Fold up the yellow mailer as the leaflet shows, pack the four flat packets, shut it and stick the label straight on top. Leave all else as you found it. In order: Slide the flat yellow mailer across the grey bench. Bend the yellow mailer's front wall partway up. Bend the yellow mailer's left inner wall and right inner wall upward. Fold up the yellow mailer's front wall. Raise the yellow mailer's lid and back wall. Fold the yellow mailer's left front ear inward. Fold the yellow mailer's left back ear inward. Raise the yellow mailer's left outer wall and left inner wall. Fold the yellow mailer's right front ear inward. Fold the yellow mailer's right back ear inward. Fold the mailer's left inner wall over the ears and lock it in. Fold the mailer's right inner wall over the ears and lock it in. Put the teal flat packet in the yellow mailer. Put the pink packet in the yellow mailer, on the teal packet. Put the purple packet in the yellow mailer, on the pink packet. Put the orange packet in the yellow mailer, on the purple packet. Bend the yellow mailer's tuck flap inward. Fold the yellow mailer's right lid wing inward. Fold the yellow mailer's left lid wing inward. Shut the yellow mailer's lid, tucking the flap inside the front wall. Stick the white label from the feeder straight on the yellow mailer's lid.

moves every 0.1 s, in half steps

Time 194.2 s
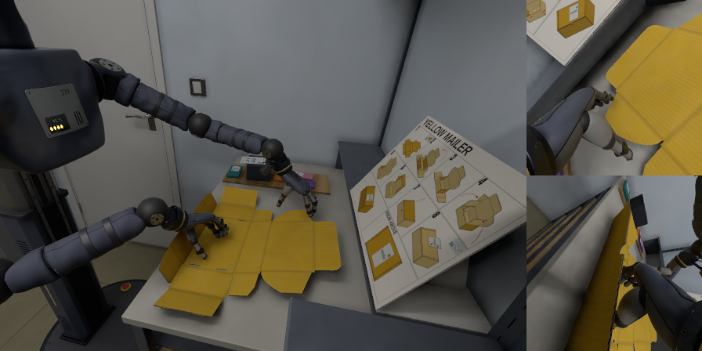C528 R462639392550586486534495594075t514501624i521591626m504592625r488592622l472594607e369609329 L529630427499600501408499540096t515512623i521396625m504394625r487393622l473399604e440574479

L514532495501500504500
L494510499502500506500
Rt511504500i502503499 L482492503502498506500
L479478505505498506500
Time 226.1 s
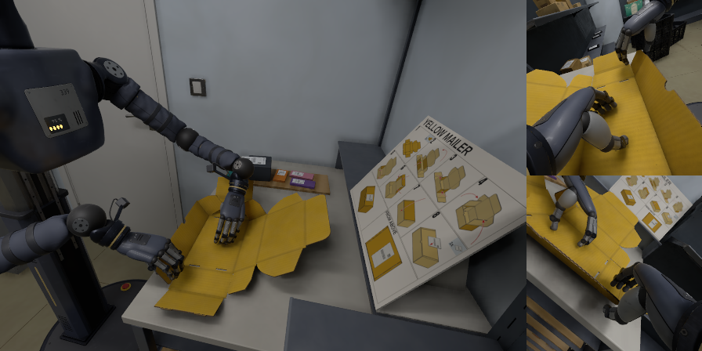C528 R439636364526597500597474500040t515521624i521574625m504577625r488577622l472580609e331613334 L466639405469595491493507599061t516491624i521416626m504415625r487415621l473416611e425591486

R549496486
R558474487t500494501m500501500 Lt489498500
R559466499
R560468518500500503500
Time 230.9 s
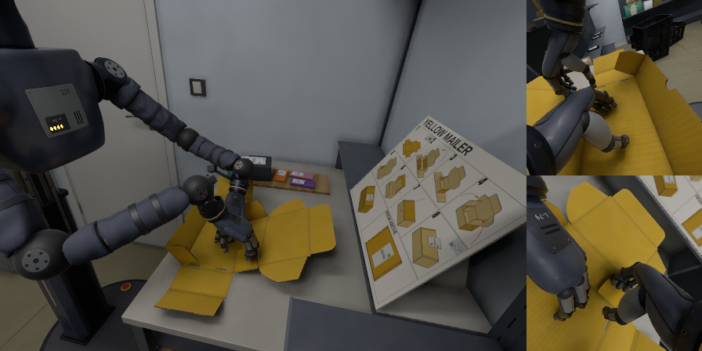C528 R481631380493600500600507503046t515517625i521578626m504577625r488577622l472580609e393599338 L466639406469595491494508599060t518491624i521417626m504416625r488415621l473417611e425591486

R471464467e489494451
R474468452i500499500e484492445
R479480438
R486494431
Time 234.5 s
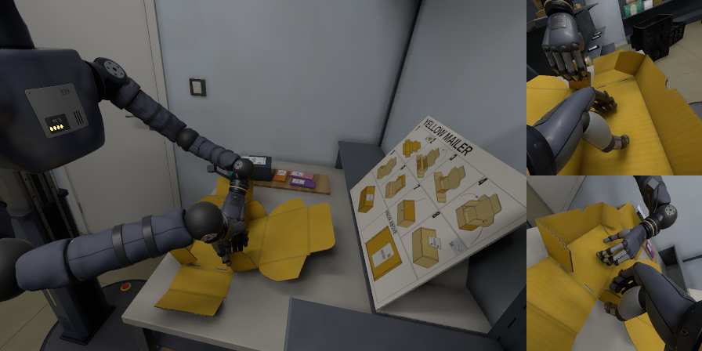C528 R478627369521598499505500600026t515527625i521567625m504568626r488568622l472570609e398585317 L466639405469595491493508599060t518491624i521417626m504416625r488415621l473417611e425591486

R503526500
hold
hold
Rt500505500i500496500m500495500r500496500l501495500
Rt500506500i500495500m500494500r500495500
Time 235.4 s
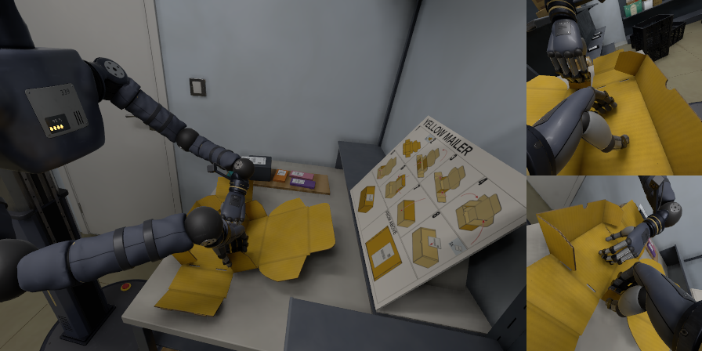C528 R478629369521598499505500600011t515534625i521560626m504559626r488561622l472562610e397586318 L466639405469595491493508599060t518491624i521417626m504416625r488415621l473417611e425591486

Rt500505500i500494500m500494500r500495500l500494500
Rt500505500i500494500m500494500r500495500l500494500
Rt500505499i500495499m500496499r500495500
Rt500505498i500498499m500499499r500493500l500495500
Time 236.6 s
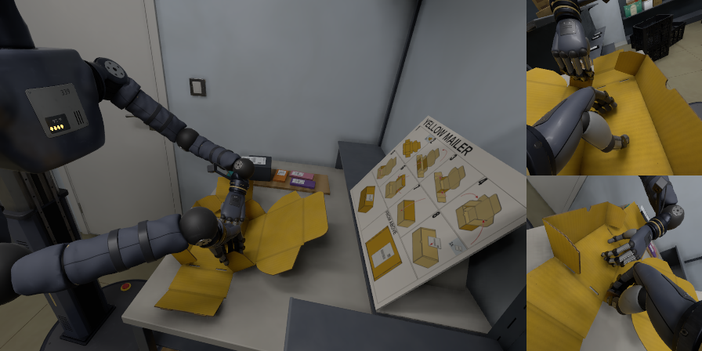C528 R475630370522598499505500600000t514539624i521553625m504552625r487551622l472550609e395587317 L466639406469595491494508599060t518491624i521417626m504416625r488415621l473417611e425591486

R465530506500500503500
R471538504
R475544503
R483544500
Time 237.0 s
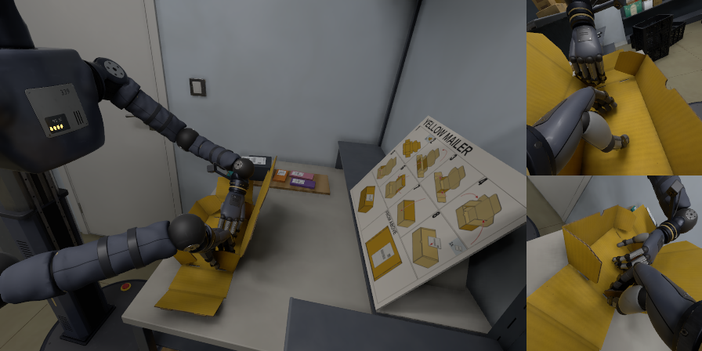C528 R469636371522598499505500600000t514539624i521553625m504552625r487551622l472550609e390591315 L466639406469595491493508599060t518491624i521417626m504416625r488415622l473417611e425591486

R489540498
R493530498
Rt504512496
hold
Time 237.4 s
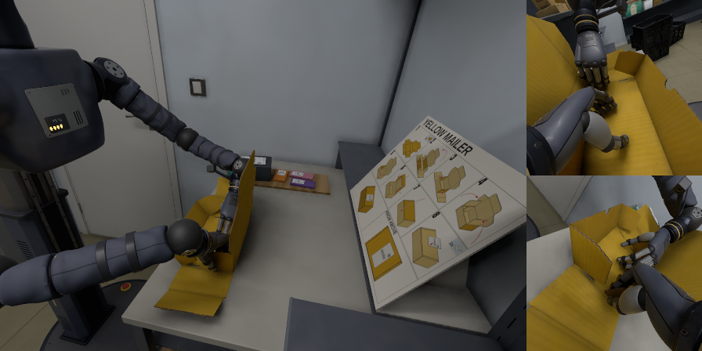C528 R468639371522597499505500600000t513539624i521553625m504552625r487551622l472550609e388592316 L466639406469595491494508600060t517491624i521417626m504416625r488415622l474417611e425591486

hold
L494504505498498494500
L490482507499498486500
L490454510499496481500
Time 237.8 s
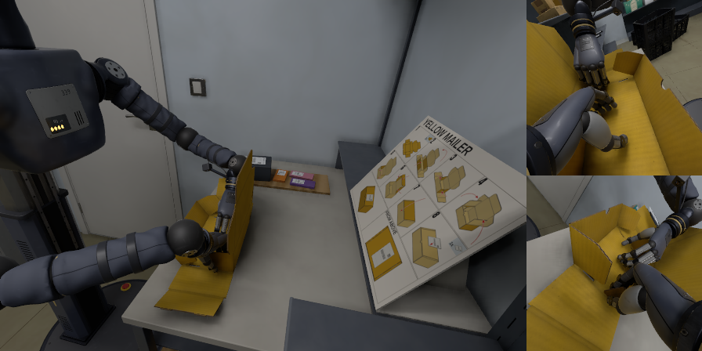C528 R468639371522598500505499600000t514539624i521553625m504552625r487551622l472550609e388592316 L465636407477597491493508599058t515490624i521417626m504416625r487415622l474417611e423592490

L491426512497490480500t500499500r500502500
L487406517500478480500t500494500i500502500m500501500l499498498
L484398522503466480500t500499500i500501500m500502500l499496498
L490416530503458488500l499499499
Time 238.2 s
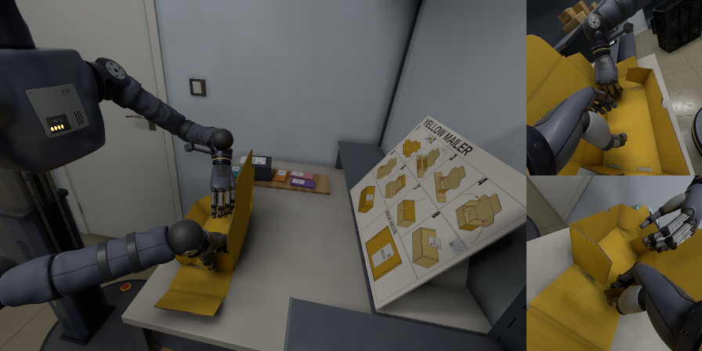C528 R468639371522598500505499600000t514539624i521553625m504552625r487551622l472550609e388592316 L463616411494599489475509596055t515487624i521418626m504417625r487417622l473414609e420588503

L498444544502454496500t500504500i500498500m500499500r500498500l499498500
Rt504512496m500499500r501496498l499500500 L501468576502450503500l500499500
L502482610500446507500t500504500i500496500m500496500r500496500l500497500
L495488635497444512500t500504500i500496500m500496500l501499500
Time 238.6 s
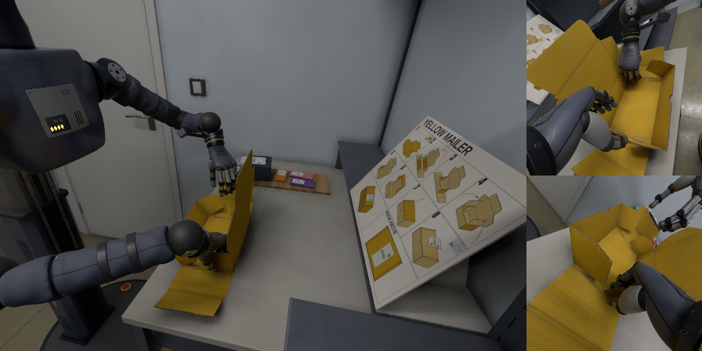C528 R468639371521598500505499600000t514539624i521553625m504553625r487550622l471550609e388592316 L462609430496599488440507580062t515491624i521414626m504414625r487414622l472411609e411582518

L488492643496442515500t500504500r500497500l500497499
L486496627493444515500t500504500i500497500m500497500r500497500l500497499
Rm500498499l501499500 L485500605489446513500t500504500i500497500m500497500r500497500
L483510585485448511500e442380563
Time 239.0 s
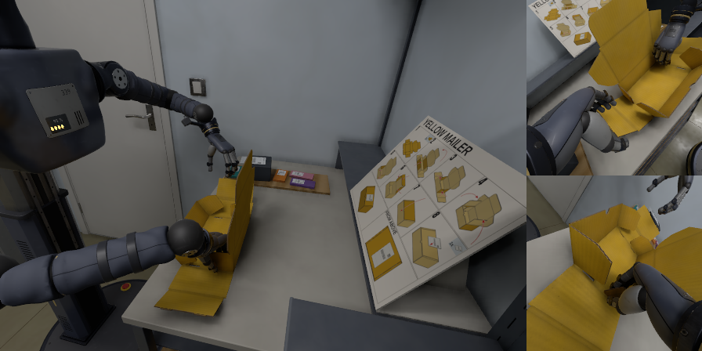C528 R468639371521598500505499600000t514539624i521553625m504553625r487550622l472550609e388592316 L459608456493597478412505547070t515496624i521410626m504410625r487410622l473408608e392563540

L481518569484450509500t500502500i500498500m500498500r500498500l500499500e470352547
L478520548483460507500
Re500504503 L477520529485470506500e521370502
L475522523485476506500e512418496
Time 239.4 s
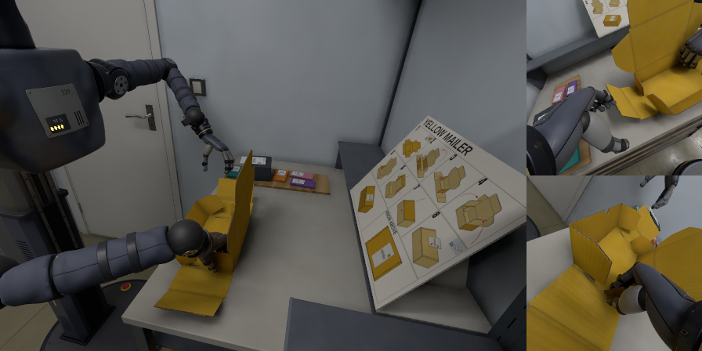C528 R468639371521598500505499600000t514539624i521553625m504553625r487550622l472550609e388592316 L455612465496594467403504523073t515497624i521409626m504409625r487409622l473408608e391532545

L475520531485474503500t500501500r500499500l500498499
L472522533485472503500
L481516524487478502500
Rl499500500 L492510509
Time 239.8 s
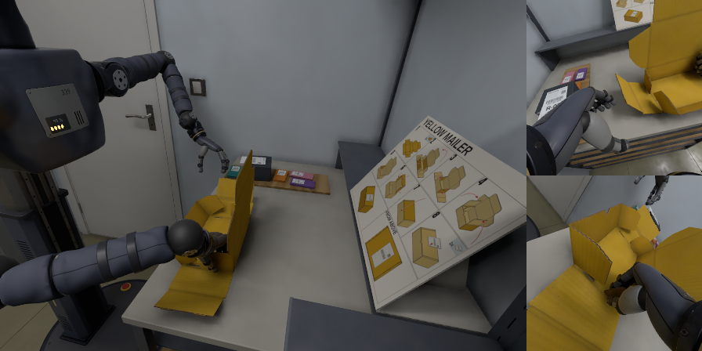C528 R468639371522598499505500600000t514539624i521553625m504553625r487550622l472550609e388592316 L449616471502590456400504504074t515498624i521409626m504409625r487408622l473409609e389526546

L498504501
hold
L502500499
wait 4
L500500497
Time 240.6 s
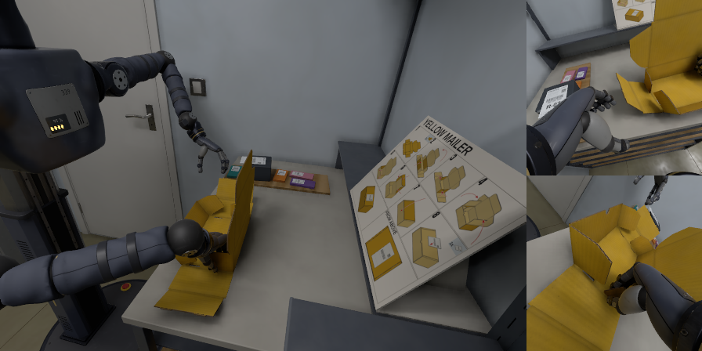C528 R468639371521598500505499600000t514539624i521553625m504553625r487550622l471550609e388592316 L449616471502590456400504504074t515498624i521409626m504409625r487408622l473409609e388526546

hold
hold
hold
L496524495499494488500t500497500m500501500r500502500l499499500
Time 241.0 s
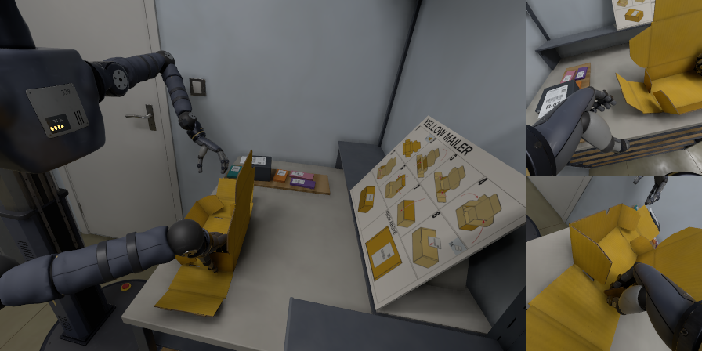C528 R468639371521598500505499600000t514539624i521553625m504553625r487550622l471550609e388592316 L449617471503590456400505504074t515498624i521409626m504409625r487408622l473409609e388526546

L492546486497488475500t500492501i500502500m500502500
L489556475496486468500t500499500i500499500m500501500r500503500l499500500
L489570471498482460500t500494500i500503500m500502500
L486580463496480454500t500501500i500502500m500502500r500502500l500501500
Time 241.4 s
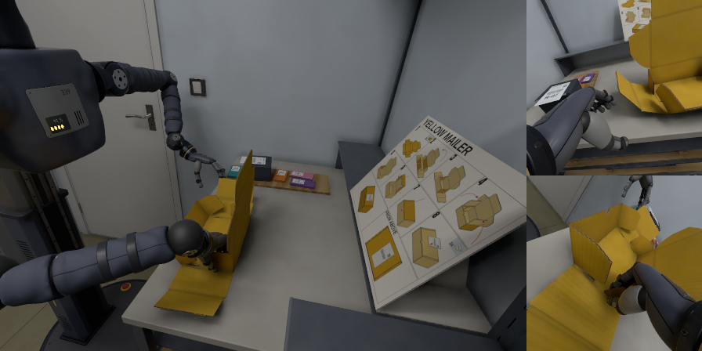C528 R468639371521598500505499600000t514539624i521553625m504553625r487550622l471550609e388592316 L448628467527586456404527493068t515493625i521410626m504411625r487411622l473409609e389545545

Rt505512496m500499500r502495498l499499500 L486558461494486465500t500497500i500501500
L494528465494496485500t500502500i500501500
L509496468495504506500
Rr500496498 L516476468494508519500
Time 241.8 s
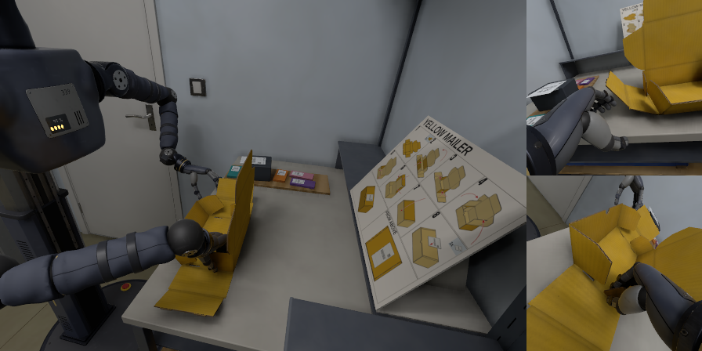C528 R468639371522598500505499600000t515539624i521553625m503553626r488550622l470550609e388592316 L447635459540579453409539487066t515493625i521412626m504412625r487412622l473410609e387562541

L511468467495506506500
L500470466499502486500e507516492
L496474464500498470500
L496478458503496463500t500504500i500497500m500497500r500497500l500497499
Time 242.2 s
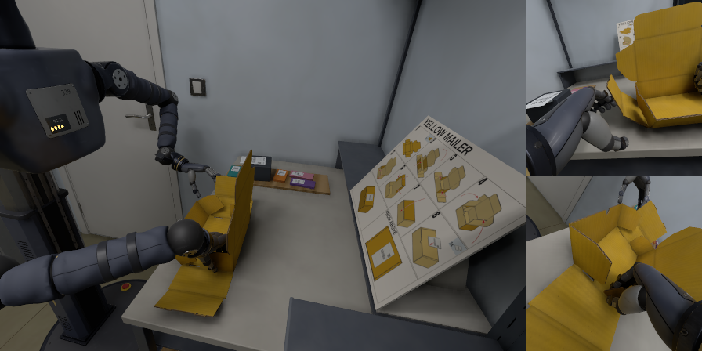C528 R468639371521598500505499600000t515539624i521553625m503553626r487550622l470550609e388592316 L448628452545575451411545488066t515494625i521412626m504412625r487412622l473410609e389565540

L494484455503496463500i500496500
L494486452502496469500i500496499
Rr501496498l501499500 L496488451501494482500
L499490451501492492500t500499500i500500499m500501500r500501500l500501501
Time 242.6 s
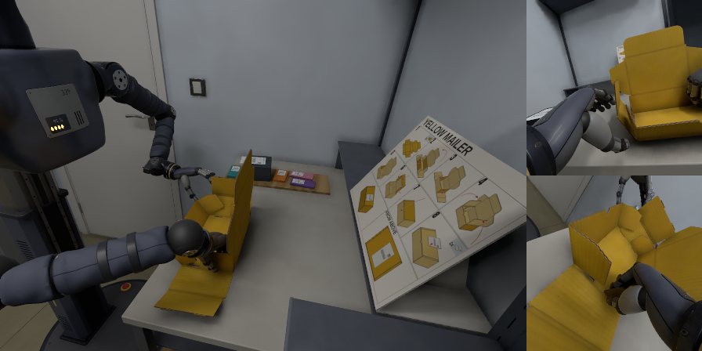C528 R468639371521598500505499600000t515539624i521553625m503553626r487550622l470549609e388592316 L447624442562564455424563486073t515497625i521409625m504410625r487409622l473407608e387579533

L502492456499492496500t500496500i500502500m500502500
L505494459500494497500t501490500i500505501m500503500r500503500l500503501
L508496464503498498500t501481499i500510501m500506500
L512498469502500496500t501481498i500511500m500506499r500506500l500506501
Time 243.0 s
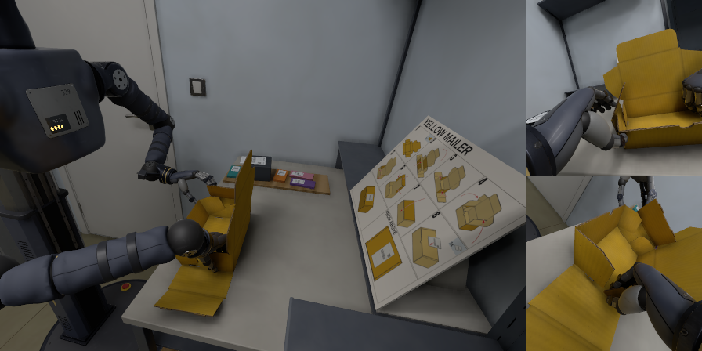C528 R468639371521598500505499600000t515539624i521553625m503553626r487550621l471549610e388592316 L448623433566563458427566483054t515484624i520416626m504414625r487412622l473410609e386588526

L515498474504504495500t500494500i500505500m500503500e516514481
L517500475508504497500t501500500i501507499m500507500r500511500l500511500
Rt503511496i499496498r501497499 L516500478507504500500t500502500i501504500m500507500r500511500l500510500
L514502482510506503500t500498500i501505500
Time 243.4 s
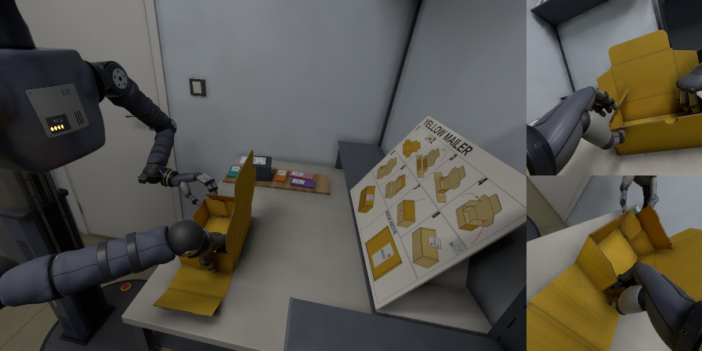C528 R468639371521598499505499600000t515539624i521553625m503553626r488550621l471549609e388592316 L451622428566563459428568488044t515481624i521423625m504422625r487424622l473423609e389591522

L514504485515506507500t500496500m500504500r500505500l500504500
Rt503512496i500495498m501498499r501497498l501500500 L512508486518506511500t501495500m500503500r500503500l500503500
L513508491520510517500t501495500i500503500m500503500r500503500l500503500
R498514497 L512508493519516523500t501497500
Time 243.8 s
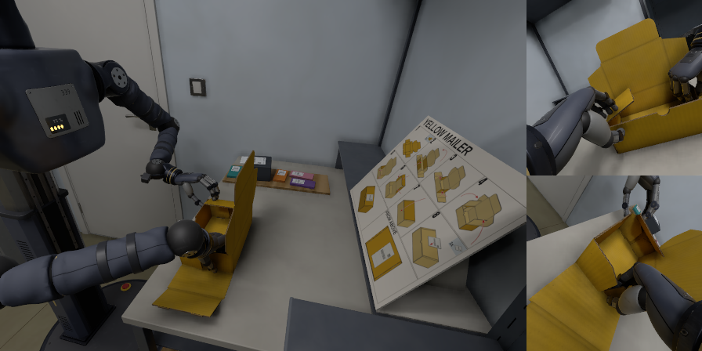C528 R468639371521598499505499600000t515539624i521553625m504552625r488550621l472549609e388592316 L453624426557574465421561502036t515477624i521426625m504425625r487429622l473427609e393590522

L510508497519520526500t500501500i499500500m500499500r500499500l500499500
Rr500499499 L509508498516520525500t499503500i500497500r500498500l500498500
L506510498510514517500
Li501499500r500499500
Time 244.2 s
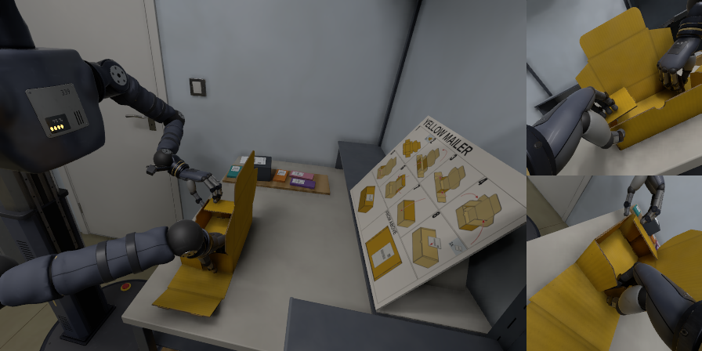C528 R468639371521598499505499600000t515539624i521553625m504552625r488550621l472549609e388592316 L454624426543584467415550516039t514479624i521425625m504425623r487427622l473425609e399583525

hold
hold
R502502499500500500500
Lm500499502
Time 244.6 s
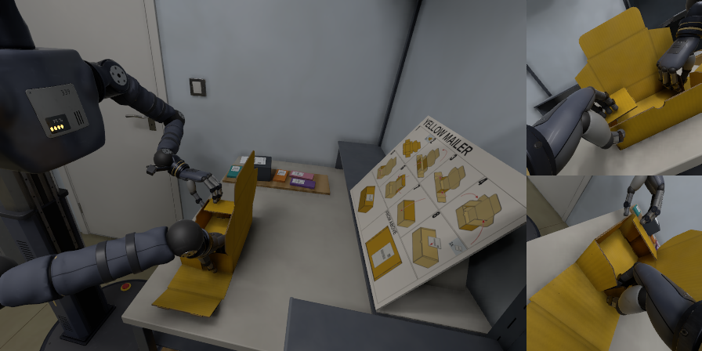C528 R468639371522598499505499600000t515540624i521554625m504552626r488550621l472549609e388592316 L454624426543584467415550517040t514479624i521425625m504424624r487427622l473425609e399583525

hold
hold
Rt502510497i499494498r500499499
Rt501505499i500497500m500499500r500499500 Lm500500502
Rt500499500i500501500m500501500r500501500
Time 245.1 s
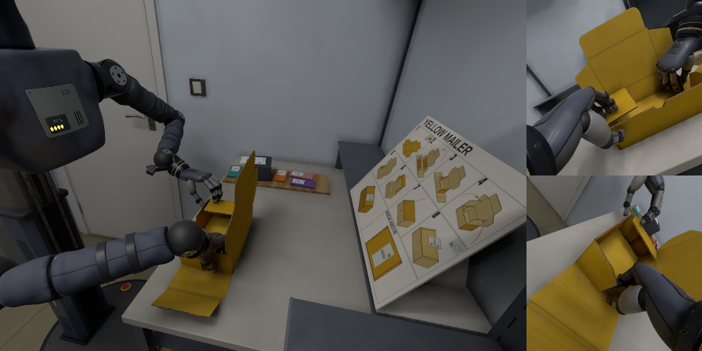C528 R468639371522598499505499600000t515539624i521554625m504553626r488550621l472549609e388592316 L454624426543584467415550517040t514479624i521425625m504423625r487426622l473425609e399583525

Rt500498500i500502500m500502500r500502500l500502500
Rt500497500i500503500m500503500r500503500l500504500 L503510500
Rt500497500i500505500m500504500r500504500l500505500
Rt500493500i500509500m500509500r500508500l499512500 Lm501500501
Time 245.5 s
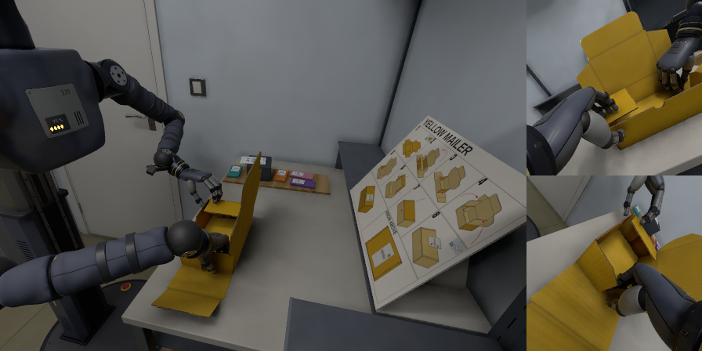C528 R468639371522598499505499600005t515536624i521555625m504556626r488554621l472553609e388592316 L454624426543584467415550517040t514479624i521425625m504424625r487427622l473425609e399583525

Rt500495500i500511500r500509500l500513500
R503502500t500496500i501510501r500508501
Ri501508501
Rt500499500i501506501m500501500r500503501l500502500
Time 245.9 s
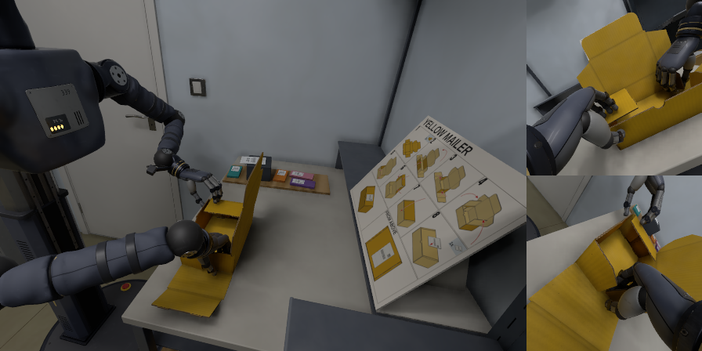C528 R468639371522598499505499600019t515531624i521565625m504563626r488563621l472565609e388592316 L454624426543584467415550517041t514479624i521425625m505423625r487427622l473425609e399583525

R500490500500502503500t500499500i500505501 Lm499501501
R496474501498506504500t500498500i500505501m500502500r500502500l500502500 Lm499501500
R495452504500510503500t500498500i500499500r500502500l500502500
R496436505501514504500t500497500i500497500m500502500r500502500l500502500
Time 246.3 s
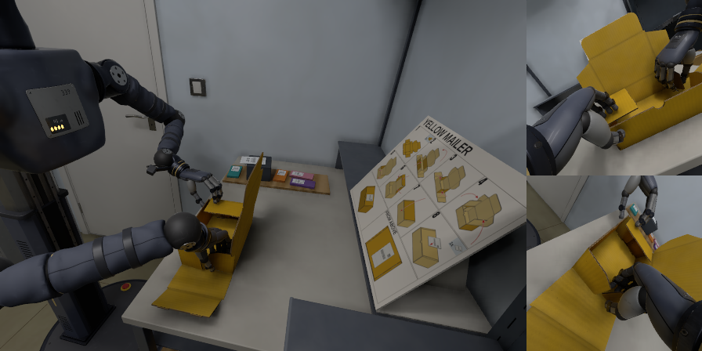C528 R467634371520598498509500600024t515529624i521570626m504565626r488566622l472567609e388591314 L454624426543584467415550517040t514479624i521425625m505423625r487427622l473425609e399583525

R496428508502514506500t500496500i500499500m500503500r500503500l500504500
R492430513500512507500t500498500i500499500m500502500r500501500l500502500
R494440522500512507500t500495500i500504500m500506500r500505500l500506500
R497450530501512504500t500499500i500501500m500501500r500501500l500501500 Lm499502500
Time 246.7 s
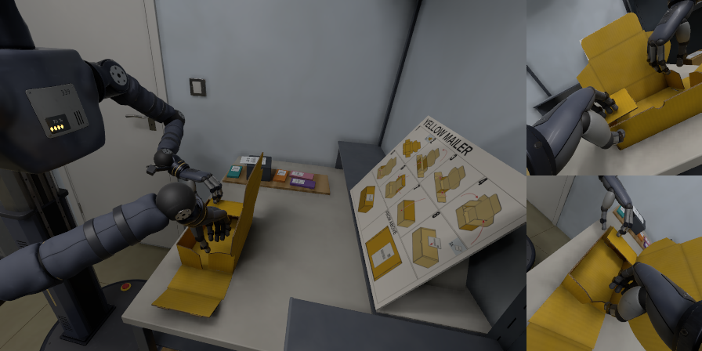C528 R465619374515599497519500598029t515525624i521569626m504569626r488569622l472571609e391588312 L454624426543584467415550517041t514479624i521425625m505423625r487426622l473425609e399583525

R506466542501508502500t500493500i500507500m500507500r500507500l500507500
R511482556501506502500t500499500i500501500m500501500r500501500l500501500
R517494567t500492500i500507500m500508500r500508500l500507500
R520496575500504500500t500499500i499500500m500500499r500501500l500500499
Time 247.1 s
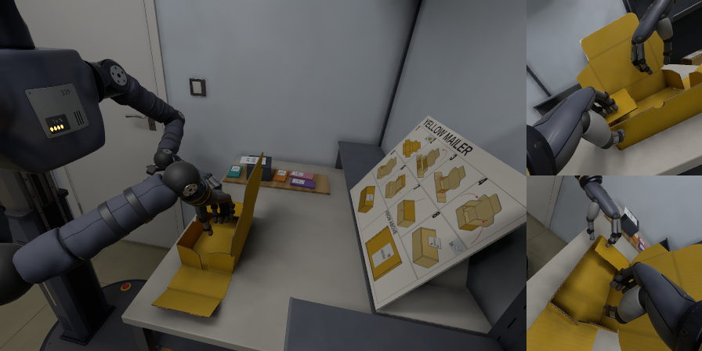C528 R467614386514599497524500597038t515521624i521573626m504574626r488574622l472576610e396587319 L454624426543584467415550517040t514479624i521425625m504423625r487426622l473425609e399583525

R524496579499502498500t500494500i500506500m500506500r500506500l500506500
R526496580498498494500t501499500i500500499m500500499r500500499l500501500
R529494583499494488500t501495500i500505500m500505500r500504500l500505500
R529494590497490485500t500499500i500501500m500501500r500501500l501500500
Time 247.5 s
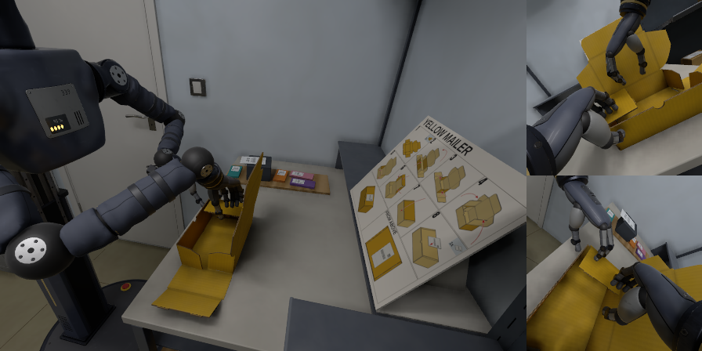C528 R472612403518598496523500597046t515516624i521577625m504577625r488577621l472580609e404586331 L454624426543584467415550517040t514479624i521425625m504423625r487426622l473425609e399583525

R524498584498490487500t500496500i500505500m500504500r500505500l500504500 Lm500502500
R517506570500492493500t500499500i500501500m500501500r500501500l500501500
R511522552500494497500t500495500i500504500m500504500r500504500l500504500 Lm500503500
R507538540502494499500t500498500i500501500m500501500r500501500l500501500
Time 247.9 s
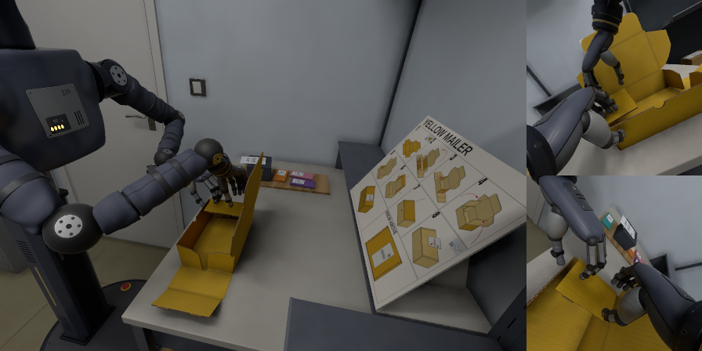C528 R476613418523597496518500598052t515514624i521580626m504580625r488581622l472583609e409585343 L454624426543584467415550517040t514479624i521425625m504423625r487426622l473425609e399583525

R505552526500494500500t500498500i500502500m500502500r500502500l500502500
R502558516500494500500i500500499l500499500
R500556507i500500499
R500552503502496499500t500501500i500499500 Lr500501501
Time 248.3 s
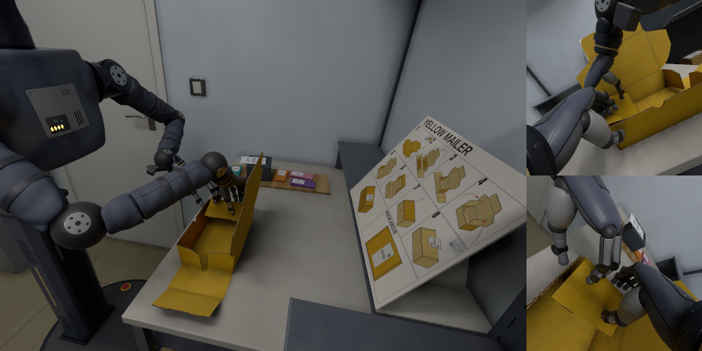C528 R477625423524597497513500599057t514511624i521582625m504582625r488583622l473584609e408587348 L454624426542584467415550517039t514479624i521425625m504426625r488426622l473425609e399583525

R500538500t501501500i500500501 Lm500499500
R502518499500498500500m500499500l500501500
hold
Rt502501500
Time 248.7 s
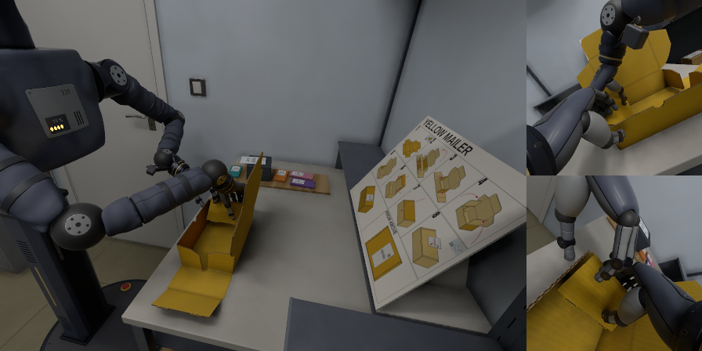C528 R477630424524597497511500599055t514512624i521582626m504582625r488583622l473585609e407588348 L454624426542584467415550517040t514479624i521425625m504425625r488426622l473425609e399583525

Rt502500500i500498500m500498500r500498500l500499500 Lr500502500
R503508500t501504500m500499500r500494500l500494500 L502506503502500503500
R504516502t501508500i500496500m500499500r500494500l500494500 L505500506508500504500
R504524505500498500500m500499500 L507494510511498502500
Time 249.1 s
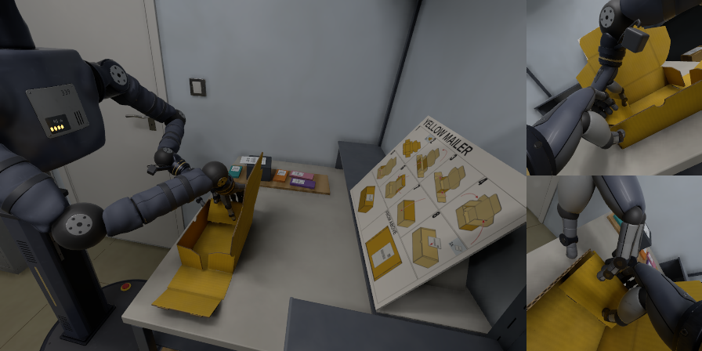C528 R477632424524597497511500599049t515516624i521579626m504580625r488577622l473579609e407589349 L455624427542586470414548519040t514479624i521425625m504425625r488427622l473425609e400583525

R505526506t501507500i500496500m500497500r500497500l500497500e504496505 L505488511513498501500t500501500r499500500l500499500
R503526508500498500500t500506499i500496499m500496499r500496500l500496500e507492502 L502490506508500501500t500502500m500499500r500496500l500497500
R503522508503496500500t500506499i500496499m500496499r500496500l500496500e507492502 L502494503t501502500
R503516508i500496500m500496500r500496500l500496500e505494504 L501498502502500499500
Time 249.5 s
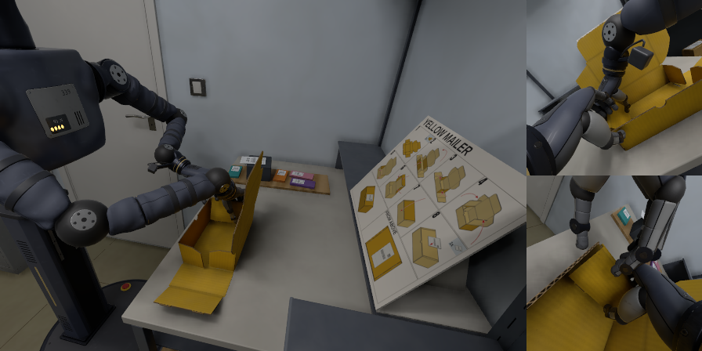C528 R478636425524597498509500600039t515522623i521575625m504577624r488573622l473575609e408588350 L455622428541587475414547521041t514481624i521425625m504425625r487425622l473423609e401581526

R505510506500498500500t501504500i500497500e507492502 L501500502
R503506508t501504500i500497500m500498500r500497500l500497500e508490501 Lt500501500
R503504508t501505500i500497500m500498500r500497500l500497500e508490501 L501504502
R502504506500498500500t501506500i500496500m500497500r500497500e507490502 L501504502
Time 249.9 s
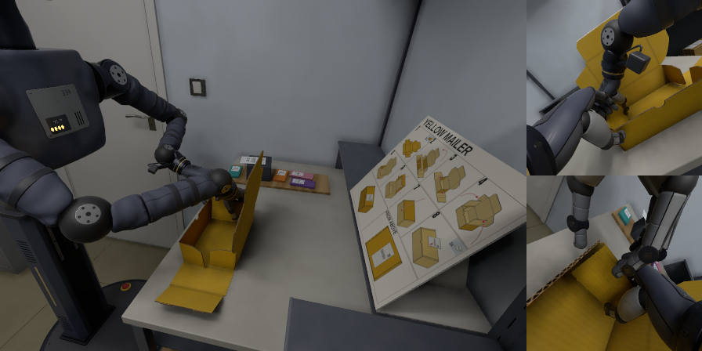C528 R478638427524597498508500600033t515524624i521571625m504573625r488570622l473572609e410585351 L455622428542587475415547521043t515482624i521425625m504424625r488424622l473422609e401582526

R502502506t501507499i500496499m500496500l500498500e507490502 L501504502
R502502506t500508499i500495499m500496500r500497500l500497500e507490500 L501504502
Rt500509498i500494499m500496500r500497500l500497500e508490497
Rt500509498i500493499m500497499r500497500l500497500
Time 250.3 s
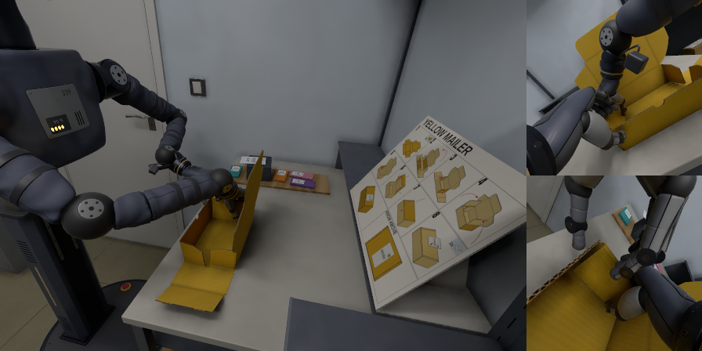C528 R479638428524597498507500600024t515530623i521568625m504569625r488566622l473568609e412583351 L456623429542587475414547521043t515482624i521425625m504424625r488424622l473422609e401581526

R501500494t501509498i500492499m500496500r500497500l500497500e503492490 L502500499
R498500491t501511497i499491498m500496499e503492488
R499500488t501512497i499490498r500497499l500498500
Rt501514496i499490498m500496499r500497499l500498500
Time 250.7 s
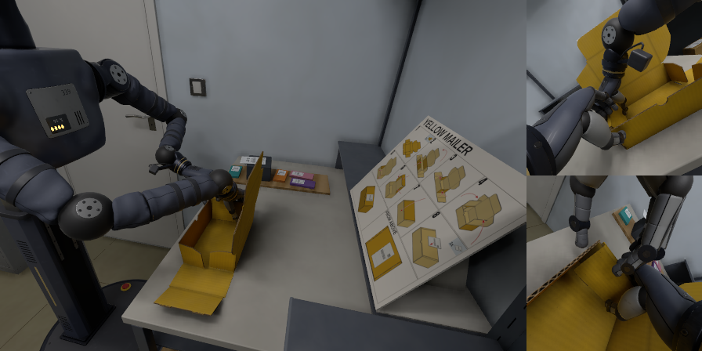C528 R479638426524597498508500600021t515531623i521566625m504566624r488564622l473565609e412582349 L456623429542587475414547521043t515482624i521425625m504424625r488424622l473422609e401581526

Rt501515495
Rt501517495i500489497m500496499l500498500
Rt502518495i500488497m500495499
R499500498t502518494i500487496r500497499
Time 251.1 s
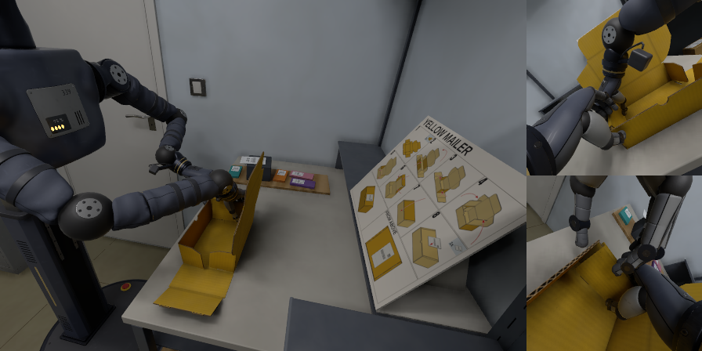C528 R479638426524597498507500600016t515534623i521565625m504564625r488563621l473563609e412582348 L456623429542587475414547521043t515482624i521425625m504424625r488424622l473422609e401581526

Rt502518493i500486496m500494498l500499500
Rt502519493i499486496m500494498r500497499l500498500 L498500501
R500500500
Rt503520493i499487496m500495499 L498498501
